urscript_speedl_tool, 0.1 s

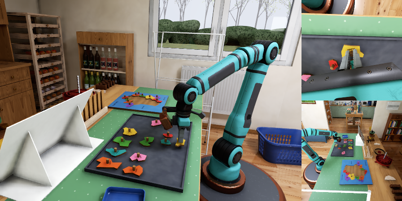R 158 480 825, 0 100 0, 0 0 -100, 10. Camera 527, 1 33 94, 100 -4 0

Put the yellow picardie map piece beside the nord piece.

speedl(in_tool([-0.053, -0.105, -0.073, 0.00, 0.02, 0.09]), a=5)
rq_move(254)
